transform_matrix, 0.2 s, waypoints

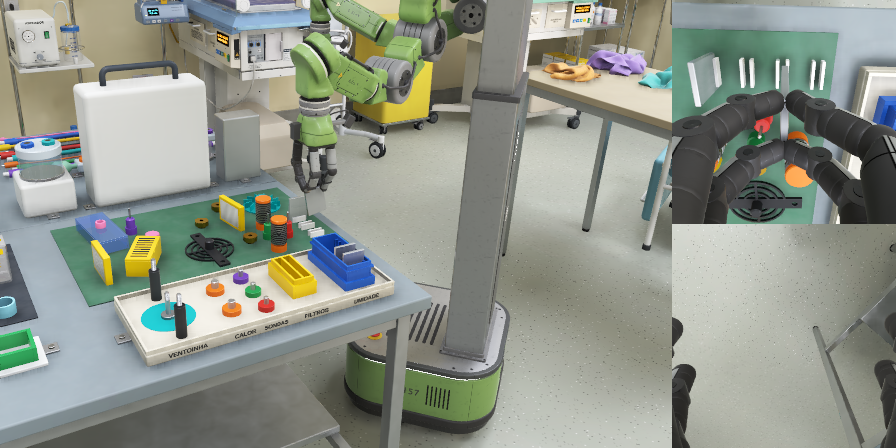R 443 -194 117, 0 0 -100, 1 100 0, 126, tips 18 -74 147, 18 74 147, -18 74 147, -18 -74 147. L 177 591 116, 0 -1 -100, -76 65 0, 0, tips 19 8 146, 18 -8 146, -18 -5 145, -18 6 144. Base. Camera -262 1825 650, 27 -86 -43, -95 -31 3
right matrix: -1.000 0.008 -0.004 0.443 0.008 1.000 0.001 -0.194 0.004 0.001 -1.000 0.117; gripper: 0.126; thumb: 0.018 -0.074 0.147; index: 0.018 0.074 0.147; middle: -0.018 0.074 0.147; ring: -0.018 -0.074 0.147
left matrix: -0.655 -0.756 -0.001 0.177 -0.756 0.655 -0.007 0.591 0.006 -0.004 -1.000 0.116; gripper: 0.000; thumb: 0.019 0.008 0.146; index: 0.018 -0.008 0.146; middle: -0.018 -0.005 0.145; ring: -0.018 0.006 0.144
base: 0.000 0.000 0.000

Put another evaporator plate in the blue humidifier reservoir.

right matrix: -1.000 0.000 0.000 0.443 0.000 1.000 0.000 -0.193 0.000 0.000 -1.000 0.118
left matrix: -0.654 -0.756 -0.004 0.139 -0.756 0.654 -0.006 0.641 0.007 -0.001 -1.000 0.136; thumb: 0.019 -0.017 0.131; index: 0.018 0.028 0.122; middle: -0.018 0.024 0.126; ring: -0.018 -0.024 0.125
